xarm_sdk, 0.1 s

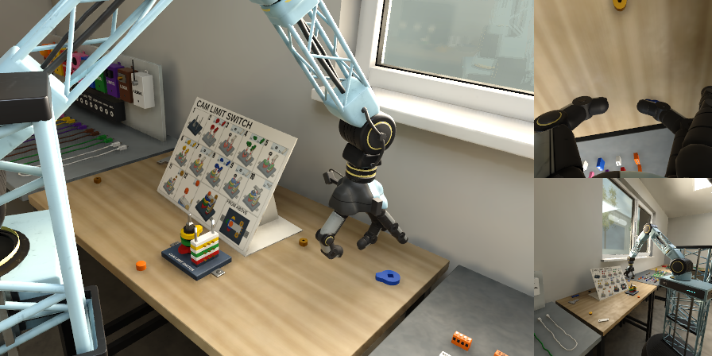R 83 -676 71, 0 1 -100, 12 -99 -1, 44, tips 0 -35 158, 30 124 157, 0 32 160, -30 125 157. Camera -610 -166 636, 83 -37 -43, -39 -92 3
arm.set_servo_cartesian([83.0, -676.5, 71.5, -179.5, -0.2, 7.0])
arm.set_gripper_position(243)
arm.move_thumb(0.0, -34.7, 157.9)
arm.move_index(30.3, 124.1, 157.3)
arm.move_middle(0.0, 32.2, 160.2)
arm.move_ring(-30.3, 124.6, 157.1)

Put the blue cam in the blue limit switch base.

arm.set_servo_cartesian([57.8, -729.5, 58.1, -180.0, 0.0, 19.4])
arm.move_thumb(0.0, -34.3, 158.8)
arm.move_index(30.3, 123.8, 157.6)
arm.move_middle(0.0, 31.9, 160.1)
arm.move_ring(-30.3, 124.6, 157.3)
